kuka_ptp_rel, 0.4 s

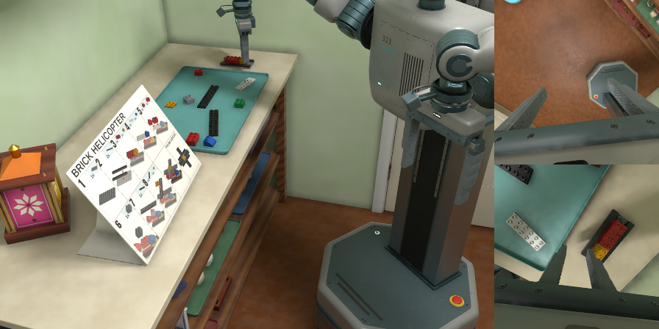R joints 136 48 105 98 54 41 -101, 148 -790 861, 0 0 -100, -39 -92 0, 42. L joints -6 127 20 132 125 -74 46, 381 356 1106, 0 0 -100, 0 -100 0, 128. Torso joints 662. Base. Camera 1078 884 1757, -38 -71 -60, -86 51 -5

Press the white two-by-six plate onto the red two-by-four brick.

R: PTP_REL {A1 4.51, A2 -2.26, A3 2.25, A4 6.00, A5 -2.88, A6 -6.64, A7 -13.16}
